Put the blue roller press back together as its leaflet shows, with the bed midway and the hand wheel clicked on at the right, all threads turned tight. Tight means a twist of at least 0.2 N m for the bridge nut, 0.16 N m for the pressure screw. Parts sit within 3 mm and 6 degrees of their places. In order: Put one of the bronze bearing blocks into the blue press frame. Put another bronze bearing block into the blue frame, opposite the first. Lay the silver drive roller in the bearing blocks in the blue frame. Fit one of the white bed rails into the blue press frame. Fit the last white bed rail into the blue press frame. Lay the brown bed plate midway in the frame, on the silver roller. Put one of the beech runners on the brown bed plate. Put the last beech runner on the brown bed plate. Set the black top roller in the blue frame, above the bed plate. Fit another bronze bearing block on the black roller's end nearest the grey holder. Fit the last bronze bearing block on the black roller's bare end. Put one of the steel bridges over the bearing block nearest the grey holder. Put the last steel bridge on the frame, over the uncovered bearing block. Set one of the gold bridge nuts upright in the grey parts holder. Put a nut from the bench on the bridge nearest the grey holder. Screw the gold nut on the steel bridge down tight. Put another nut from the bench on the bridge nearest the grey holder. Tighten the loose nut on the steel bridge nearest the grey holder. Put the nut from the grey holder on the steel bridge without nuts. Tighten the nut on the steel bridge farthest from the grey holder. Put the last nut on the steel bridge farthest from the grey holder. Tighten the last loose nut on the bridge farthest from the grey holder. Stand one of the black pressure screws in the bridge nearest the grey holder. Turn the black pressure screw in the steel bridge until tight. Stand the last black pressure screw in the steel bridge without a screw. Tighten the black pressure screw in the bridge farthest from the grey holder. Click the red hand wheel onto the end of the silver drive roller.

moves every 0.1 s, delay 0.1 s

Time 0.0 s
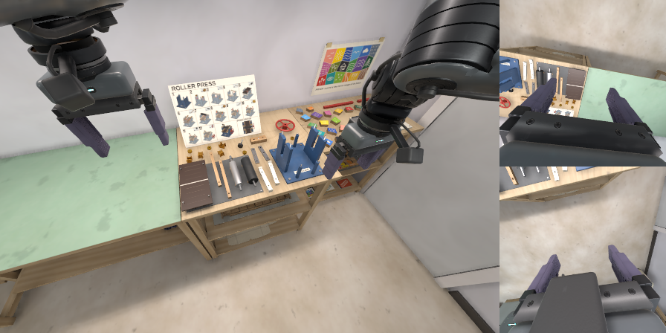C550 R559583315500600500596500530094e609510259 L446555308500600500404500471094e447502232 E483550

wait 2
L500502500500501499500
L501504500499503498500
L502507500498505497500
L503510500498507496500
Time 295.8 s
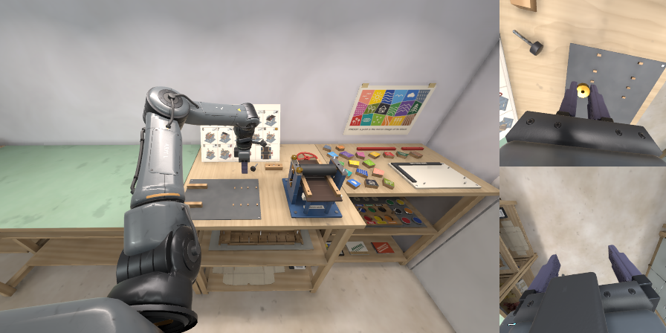C536 R574589152500600500512500401094e510515113 L494623411500600501501501400023e446534356 E583536

L502449485e505465477
L503451485
L502455487
L501466490
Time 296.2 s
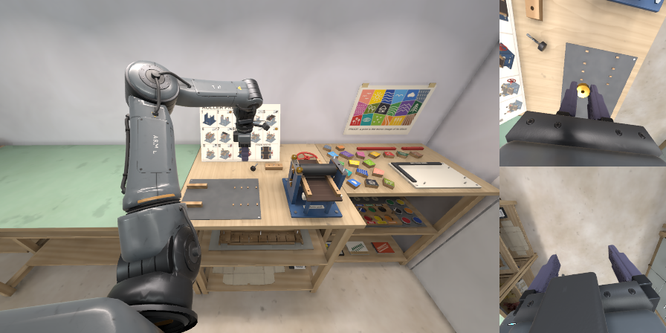C536 R574588152500600500512500401094e510515113 L495601405500600501501501400023e447521346 E583536

L501477493499500500500
L501489497
hold
L500500500
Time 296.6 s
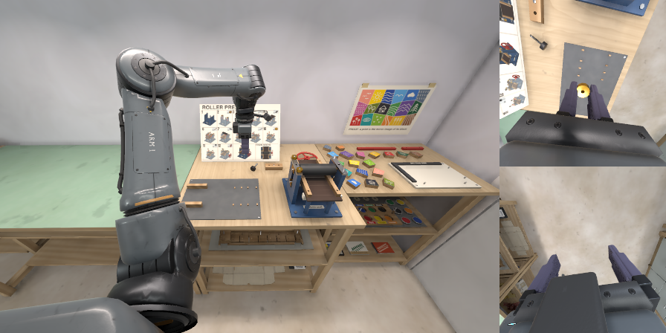C536 R574588152500600500512500401094e510515113 L495595403500600500501500400023e448518343 E583536

hold
B501500500
B506499500
B514498500
B524497500
B534496500
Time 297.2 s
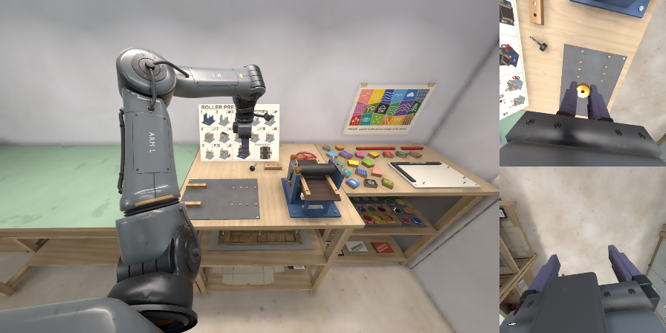C536 R574588152500600500512500401094e511515113 L495595403500600500501500400023e450518343 E583536

B542496500
B549495500
B555494499
B561493499
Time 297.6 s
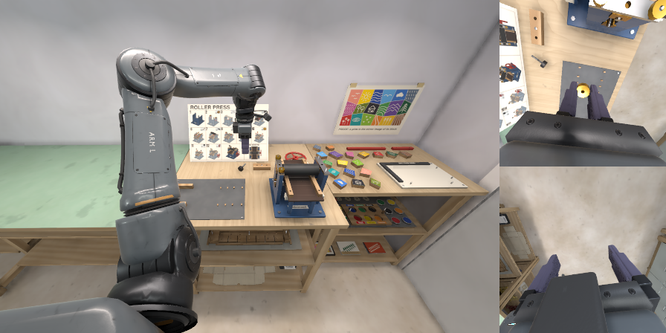C536 R574588152500600500512500401094e510515113 L495595403500600500501500400023e448518343 E583536

B564493500
B565493500
B566492500
B565492500
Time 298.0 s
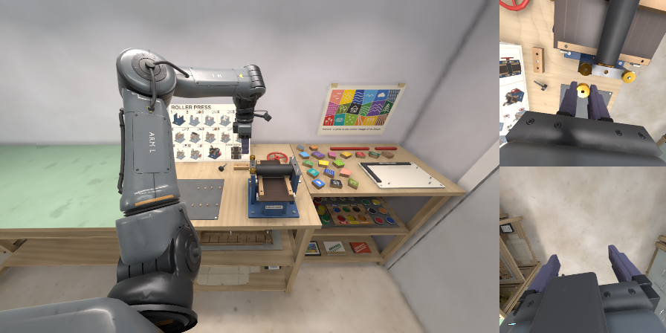C536 R574588152500600500512500401094e510515113 L495595403500600500501500400023e448518343 E583536

B562493499
B558494499
B553495500
B547495500
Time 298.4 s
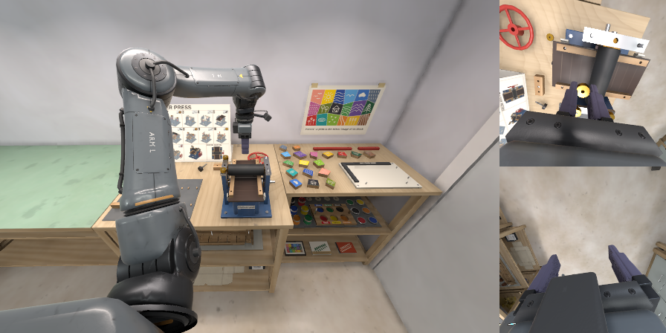C536 R574588152500600500512500401094e510515113 L495595403500600500501500400023e448518343 E583536

B539495500
B530496500
B520498500
B510499500
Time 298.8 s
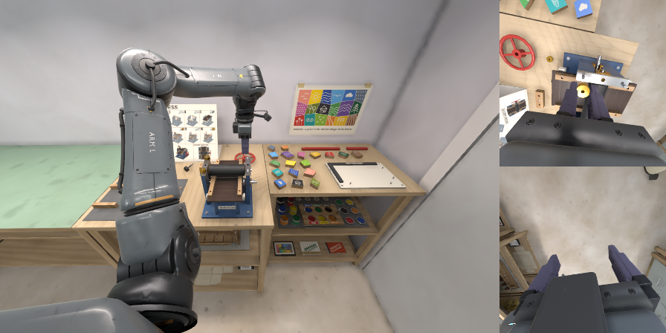C536 R574588152500600500512500401094e509515113 L495595403500600500501500400023e448518343 E583536

hold
hold
hold
hold
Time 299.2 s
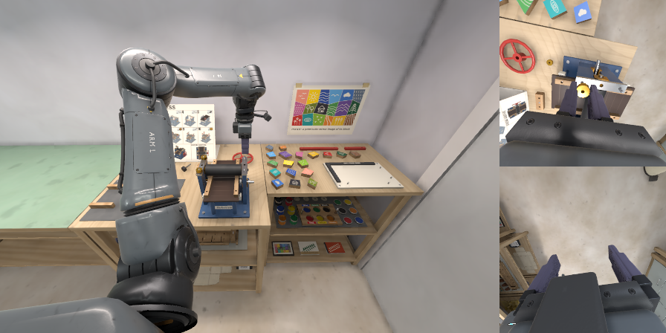C536 R574588152500600500512500401094e510515113 L495595403500600500501500400023e448518343 E583536

hold
L498501500
L497503501
L498506501
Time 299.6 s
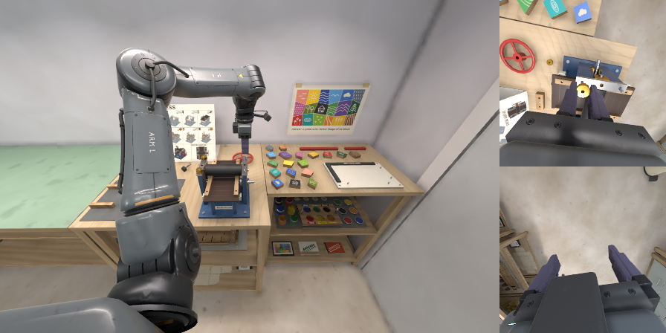C536 R574588152500600500512500401094e510515113 L495595403500600500501500400023e447518343 E583536

L499508500
L500506500
hold
hold
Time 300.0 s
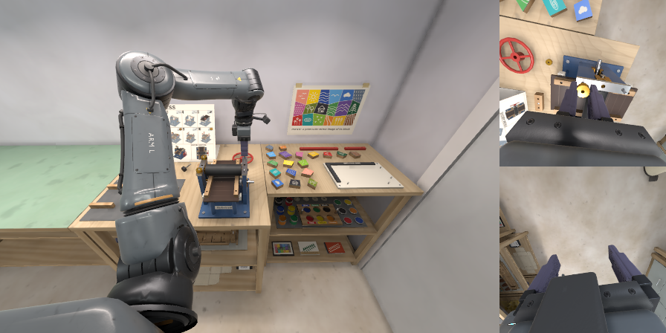C536 R574588152500600500512500401094e510515113 L494598403500600500501500400023e446519344 E583536

hold
hold
hold
L498500500
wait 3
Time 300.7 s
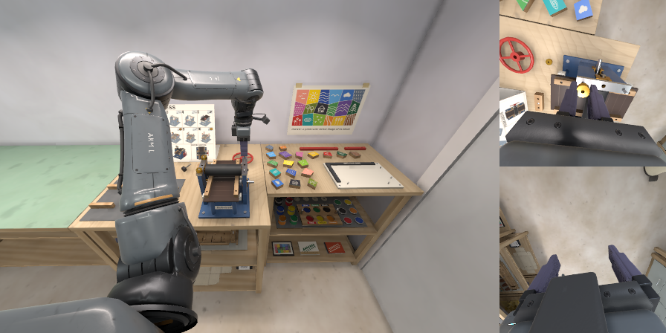C536 R574588152500600500512500401094e510515113 L494598403500600500501500400023e446519344 E583536

hold
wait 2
L500502500500499499500
L501505500
L500505500
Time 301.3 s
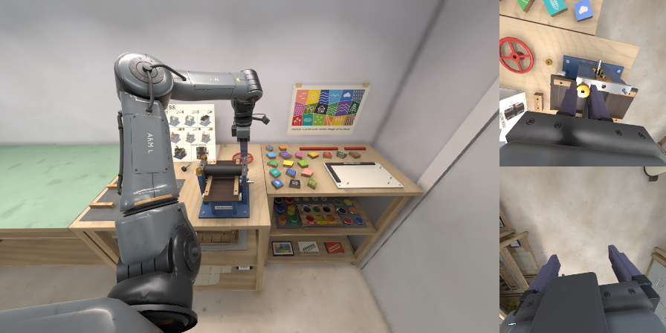C536 R574588152500600500512500401094e510515113 L494598403501600500502500400023e446519344 E583536

L500504500
L500504501
L500503501
L500501500
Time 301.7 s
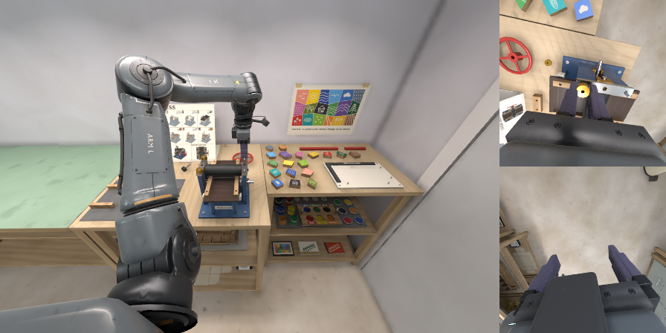C536 R574588152500600500512500401094e510515113 L494601403501600500502500400023e445520345 E583536

hold
hold
L500504500
L500507500500503500500
L500505500500519500500
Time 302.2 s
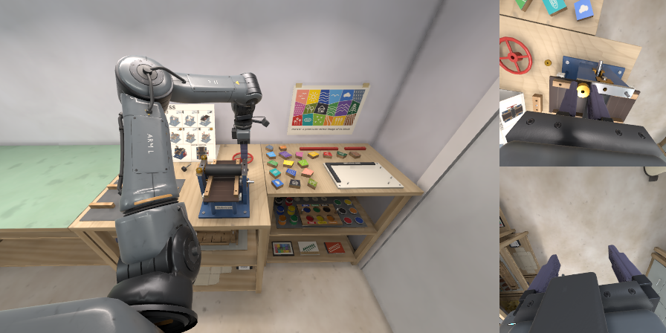C536 R574588152500600500512500401094e510515113 L494601403501600500502500400023e445521346 E583536

L500502500500536500500
L500501500500543500500
L500501500501544500500
L500501500501544500500
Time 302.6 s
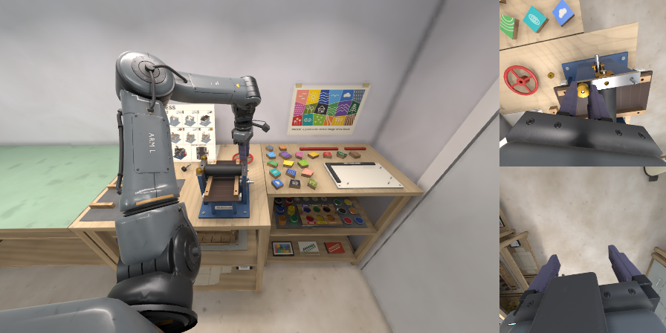C536 R574588152500600500512500401094e510515113 L494603403501600500457500409022e446518344 E583536

L500501500501541500500
L500500500500525500500
L500500500500509500500
hold
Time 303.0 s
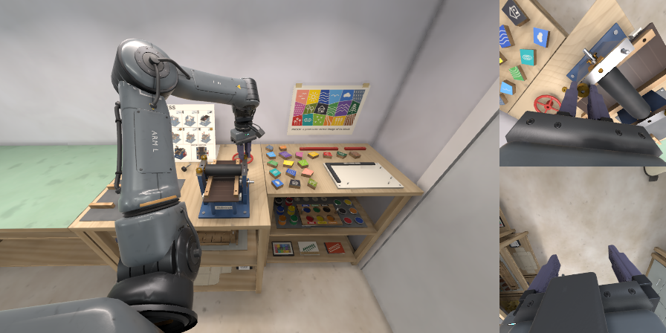C536 R574588152500600500512500401094e510515113 L494603403501600500416501445022e450514340 E583536

hold
L500500500500499500510
hold
hold
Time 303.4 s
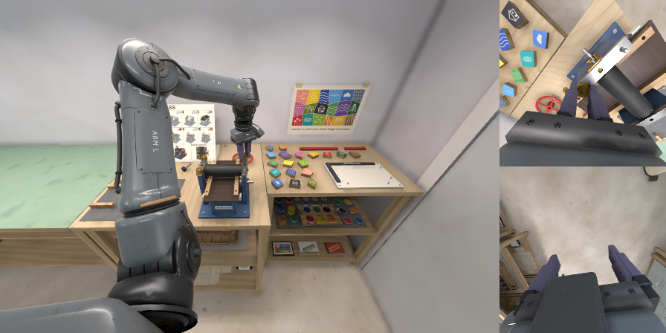C536 R574588152500600500512500401094e510515113 L494603403501600500416501446025e450514340 E583536

hold
L500500500500496500500
L500500500500477500500
L500500500500457500500e490512510
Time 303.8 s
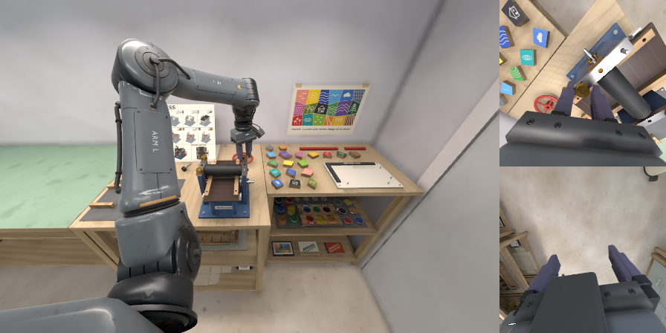C536 R574588152500600500512500401094e510515113 L494603403501600500420501440032e450514340 E583536

L500501500499448500500
L500500500499446500500
L500500500500445500500
L500500500500446500500e494508506
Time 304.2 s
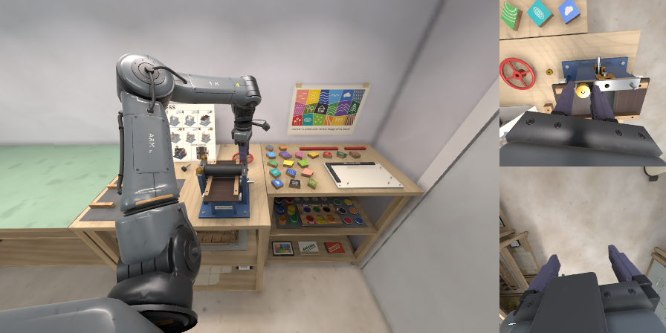C536 R574588152500600500512500401094e510515113 L494603403501600500486500401032e445520345 E583536

L500500499499446500500e498505504
L500500500499446500500e500501501
L500500500500446500500e500501501
L500500500500446500500e500500500
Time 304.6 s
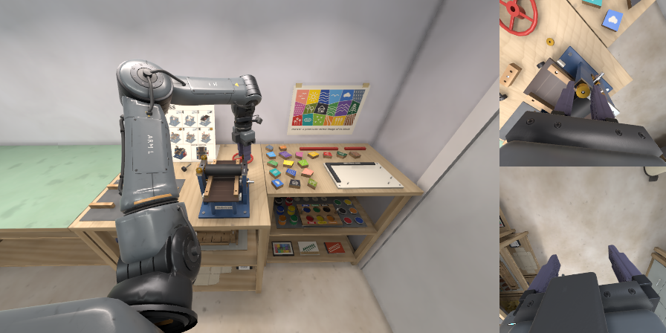C536 R574588152500600500512500401094e510515113 L494603403501600500564499423032e444522347 E583536

L500500500499446500500e502498498
L500500500499446500500e501499500
L500500500500445500500e499500501
L500500500500445500500e500500500
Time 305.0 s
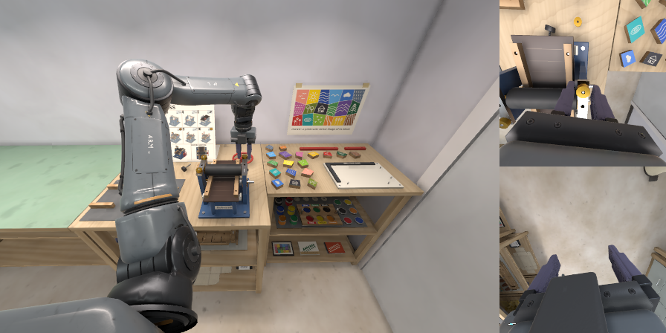C536 R574588152500600500512500401094e510515113 L494603403501600500600499496032e444522347 E583536

L500500500499446500500e500502501
L500500500499446500500e501500500
L500500500499445500500e501498499
L500500500500446500500e500500500
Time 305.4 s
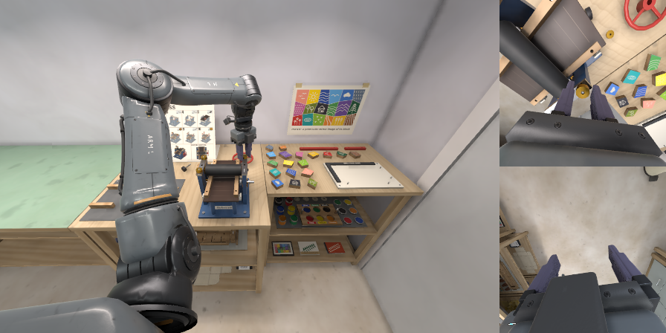C536 R574588152500600500512500401094e510515113 L494603403501600500570499571032e444522347 E583536

L500500500500446500500e500500500
L500500500499446500500e500501501
L500500500499446500500e500500501
L500500500499446500500e501498499
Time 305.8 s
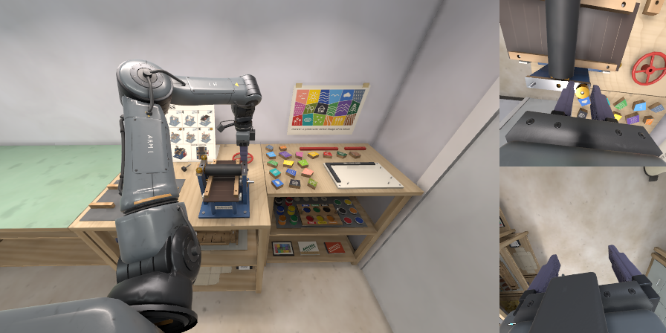C536 R574588152500600500512500401094e510515113 L494603403501600500494500600032e444522347 E583536

L500500500499445500500e501499499
L500500500500445500500e500501500
L500500500500446500500e500500500
L500500500499446500483e499502501
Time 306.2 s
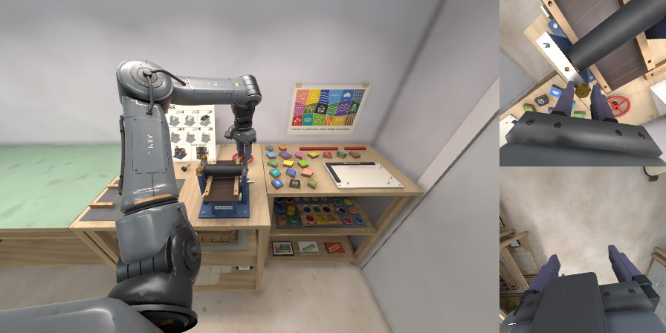C536 R574588152500600500512500401094e510515113 L494603403501600500422501563032e444522347 E583536

L500500500499446500500e499502502
L500500500500449500500e499502502
L500500500500469500500
L499500500500493500500
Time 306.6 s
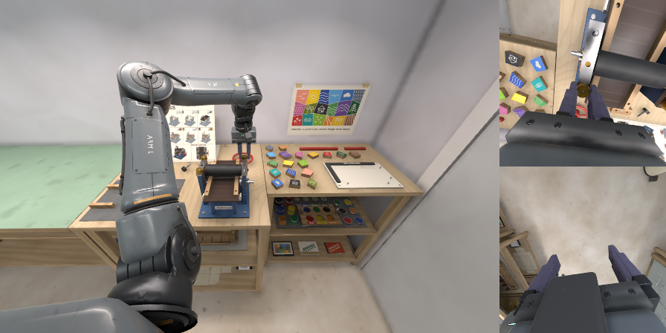C536 R574588152500600500512500401094e510515113 L494603403501600500400501492023e444523347 E583536

L500500500500522500500
L500500500500544500500
L499500500500553500490
L499500500501554500500
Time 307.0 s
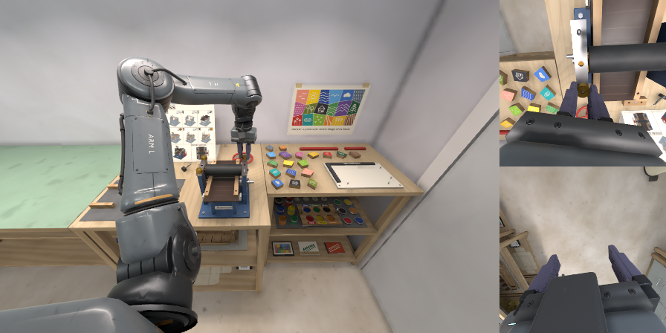C536 R574588152500600500512500401094e510515113 L494603403501600500405501533022e445521346 E583536

L499500500501554500500e503494495
L499500500500555500500e500499499
L499500500500555500500e498501501
L499500500501554500500e498502501
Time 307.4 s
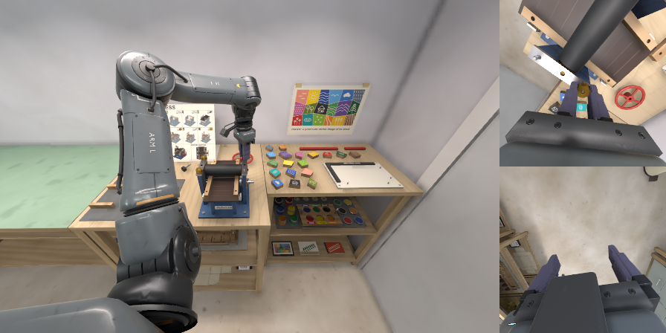C536 R574588152500600500512500401094e510515113 L494603403501600500461501592022e446519344 E583536

L499500500501554500500e500500499
L499500500501554500500e500499499
L499500500501555500500e499500501
L499500501501555500500e499499499
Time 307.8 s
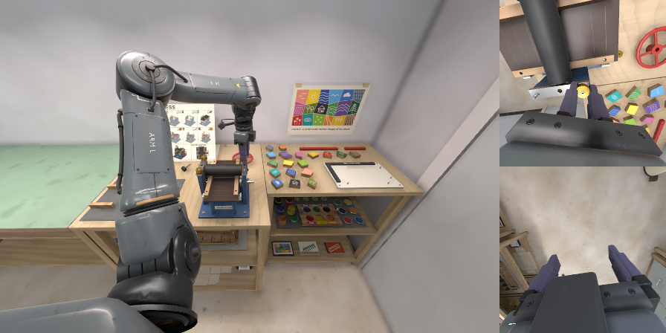C536 R574588152500600500512500401094e510515113 L494603403501600499552500586022e446519344 E583536

L499500501501554500500e499500499
L499500501501554500500e498501500
L499500501501555499500e497501500
L499499501502555499500e497500499
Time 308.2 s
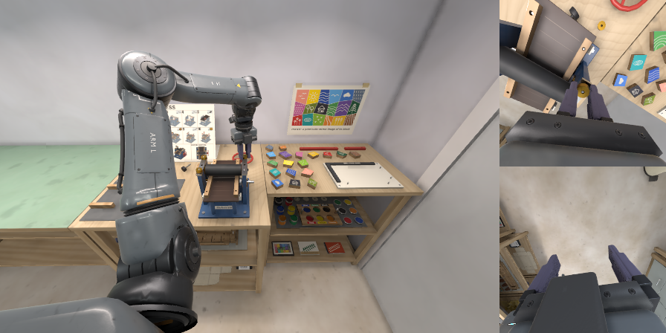C536 R574588152500600500512500401094e510515113 L494603403501600499596500530022e447519344 E583536

L499499501502555499500e497500499
L499499501501554499500e498500500
L499499501501554500500e498500500
L500499501501555499500e498500499
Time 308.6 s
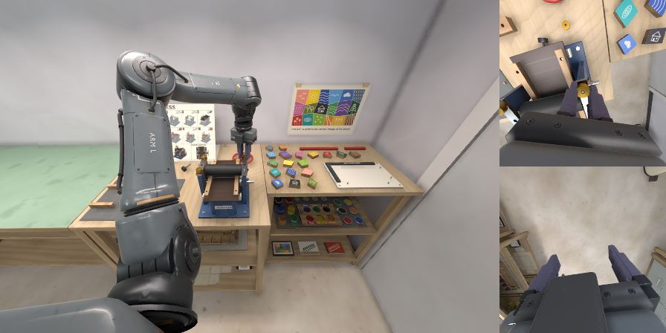C536 R574588152500600500512500401094e510515113 L494603403501600499586499449022e446519344 E583536

L500499501501555499500e499499499
L500499501501554500500e498500499
L500499501501554500500e497502501
L500499501501555499500e499499499
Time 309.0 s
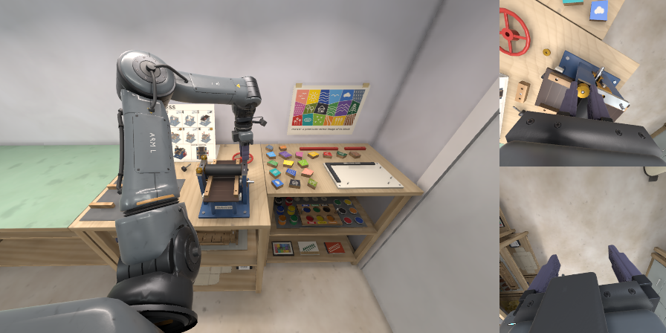C536 R574588152500600500512500401094e510515113 L494603403501600499520499402022e446518344 E583536

L500499500501555499500e499498498
L500499500501555500510
L500499500501555500500
L500499500501551500500
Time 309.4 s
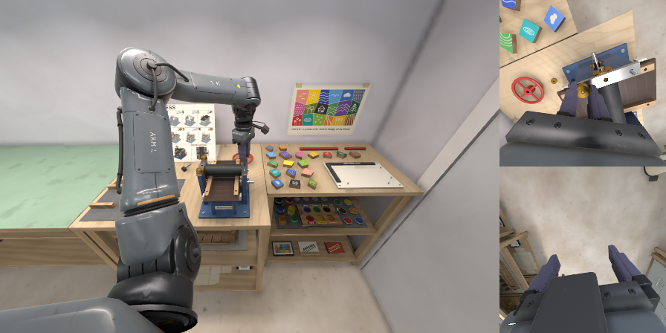C536 R574588152500600500512500401094e510515113 L494603403501600499440500420022e447517343 E583536

L500499500501531500500
L500499500501510500500
hold
hold
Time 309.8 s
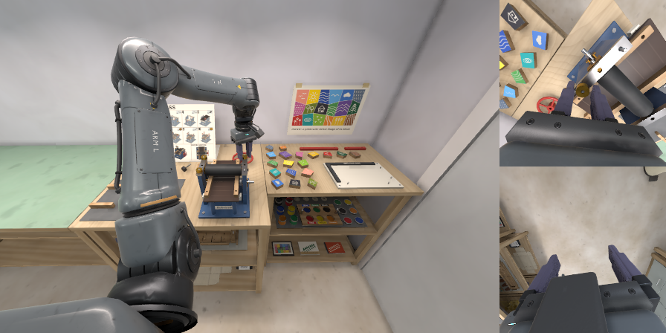C536 R574588152500600500512500401094e510515113 L494602403501600500414501448032e450514340 E583536

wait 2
L500500500499477500500
L500500500499454500500e489513511
L500500500500446500500
L500501500500446500500
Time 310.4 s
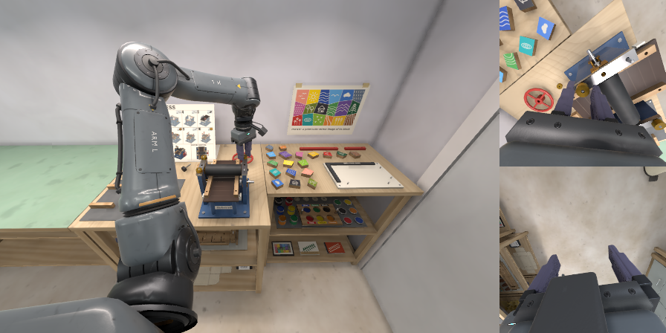C536 R574588152500600500512500401094e510515113 L494602403501600500437500422032e448516342 E583536

L500500500499446500500
L500500500499445500500
L500500500500445500500e497505504
L500500500500446500500e501498498
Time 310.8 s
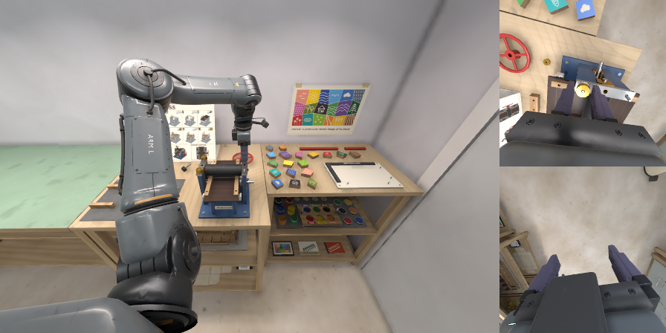C536 R574588152500600500512500401094e510515113 L494602403501600500516499401032e444522347 E583536

L500500500499446500500e501499499
L500500500499446500500e500501501
L500500500500446500500e500500500
L500500500500445500500e499501501
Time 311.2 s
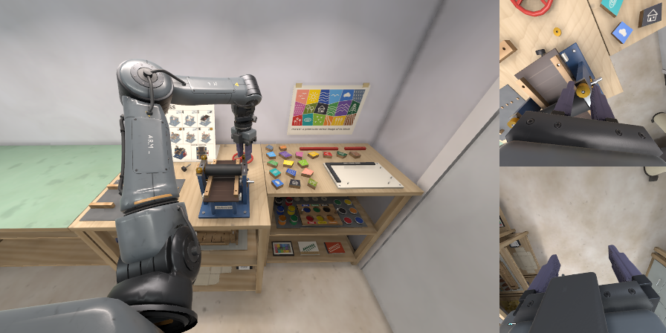C536 R574588152500600500512500401094e510515113 L494602403501600500584499445032e444522347 E583536

L500500500499445500500e500500500
L500500500499446500500e502498499
L500500500500446500500e500500500
L500500500500446500500e500499500
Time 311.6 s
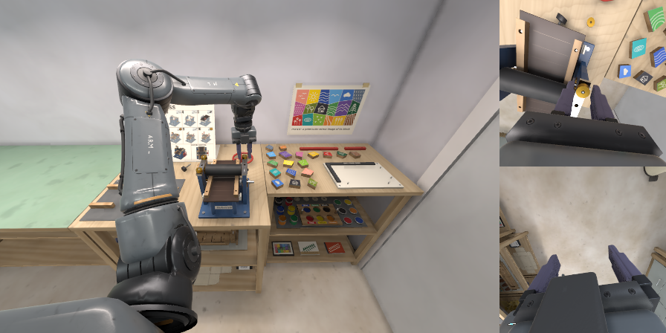C536 R574588152500600500512500401094e510515113 L494603403501600500597499525032e444522347 E583536

L500500500499446500500e500501501
L500500500499445500500e500501501
L500500500499445500500e501498499
L500500500499446500500e501499499
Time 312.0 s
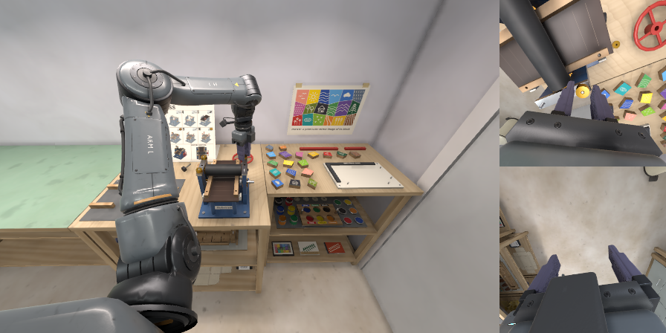C536 R574588152500600500512500401094e510515113 L494603403501600500546500589032e444522347 E583536

L500500500500446500500e500501500
L500500500500445500500e500500500
L500500500499445500500e499501501
L500500500499446500500e500500501
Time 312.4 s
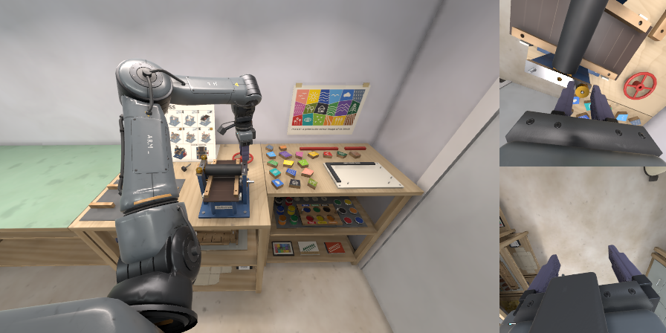C536 R574588152500600500512500401094e510515113 L494602403501600500455500589032e444522347 E583536

L500500500499446500500e501498499
L500500500499446500483e500501500
L500500500499445500500e497505503
L500500500500449500500e498502501
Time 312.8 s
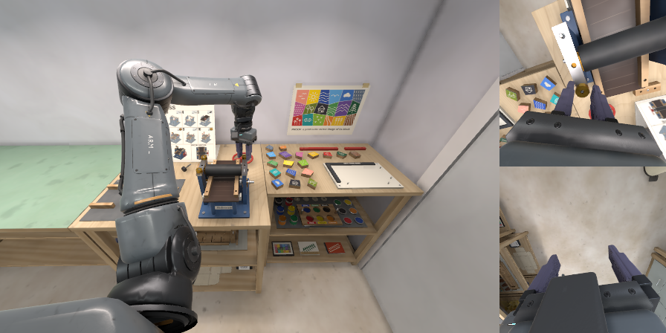C536 R574588152500600500512500401094e510515113 L494603403501600500407501537032e444522347 E583536

L500500500500469500500
L500501500500493500500
L500501500500522500500
L500501500500544500500
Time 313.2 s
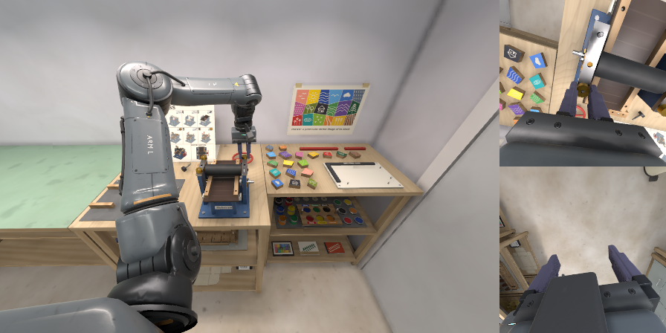C536 R574588152500600500512500401094e510515113 L494603403501600500400501491023e443523347 E583536

L499501499500553500500
L499501499501555500490
L499501499501555500500e501496497
L499501499501554500500e500499500
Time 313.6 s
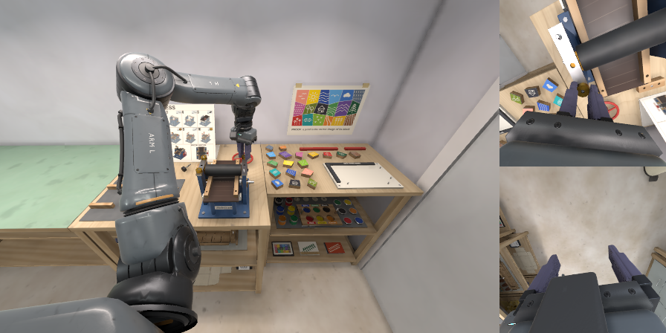C536 R574588152500600500512500401094e510515113 L494603403501600500421501561022e446519344 E583536

L499501500501554501500e500500500
L498501500501554501500e500502501
L498501500501554500500e500501500
L498501500501555500500e500500500
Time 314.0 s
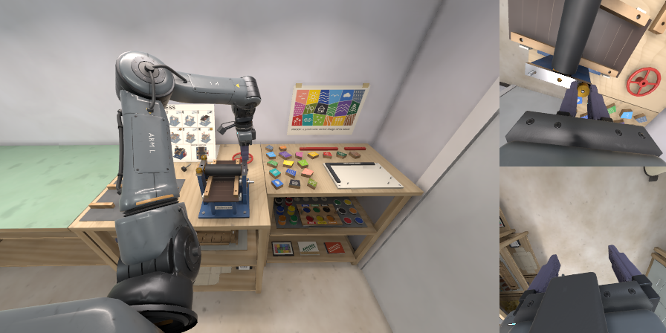C536 R574588152500600500512500401094e510515113 L494603403501600500492500600022e446519344 E583536

L498501500501555501500e500500501
L498501501501554501500e500500500
L499501501501554500500e500500500
L499501501502554500500e499500499
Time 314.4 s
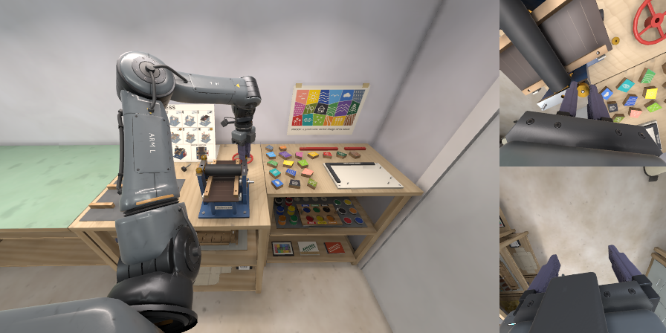C536 R574588152500600500512500401094e510515113 L494603403501600499569500572022e446519344 E583536

L499501501502554500500e498500499
L499500501501555500500e498501500
L499500501501554499500e497502502
L499500501501554499500e498500500
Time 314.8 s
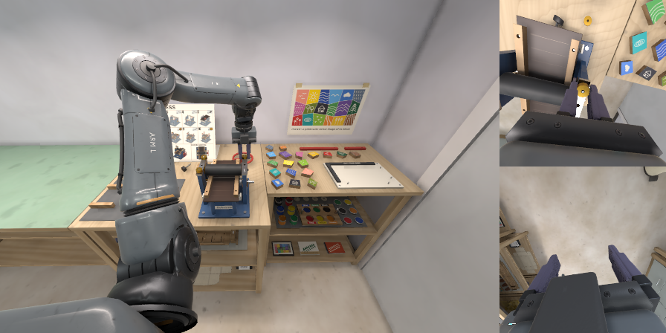C536 R574588152500600500512500401094e510515113 L494603403500600499600499497022e447519344 E583536

L500500501501555499500e499499499
L500500501501555499500e497501501
L500500501501554499500e498500500
L500500501501554499500e499500499
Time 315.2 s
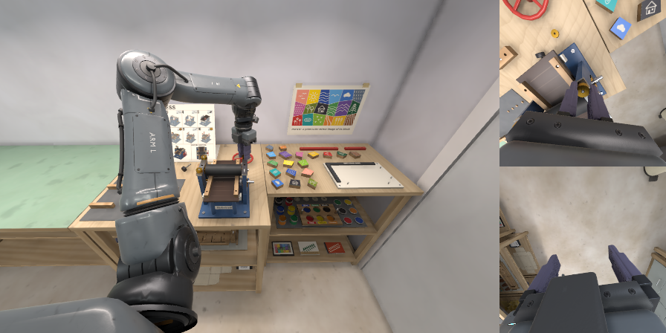C536 R574588152500600500512500401094e510515113 L494603403501600499565499424022e446519344 E583536

L500500501501555499500e498502500
L500500501501555499500e497502502
L500500500501555500500e500499500
L500500500501554500510
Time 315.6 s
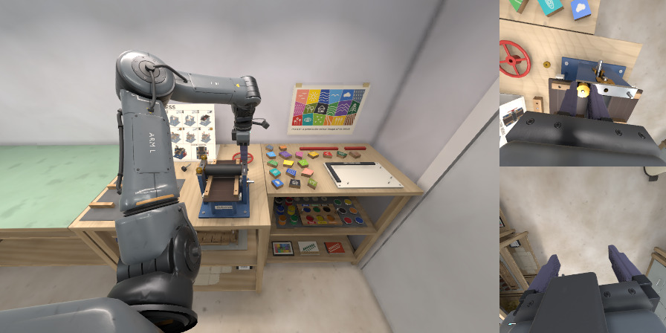C536 R574588152500600500512500401094e510515113 L494603403501600499487500401022e446519344 E583536

L500500500501554500500
L500500500501551500500
L500500500501532500500
hold
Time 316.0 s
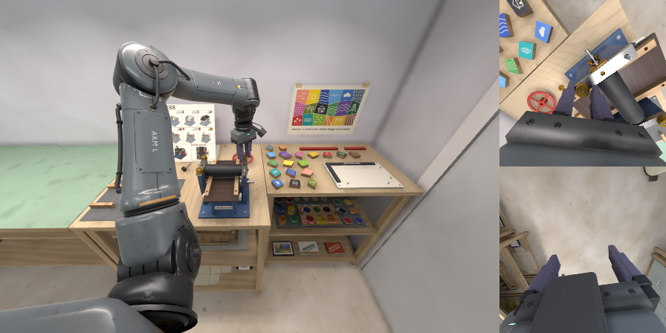C536 R574588152500600500512500401094e510515113 L494603403501600500419500441032e449515341 E583536

hold
hold
hold
hold
L500500500499477500500
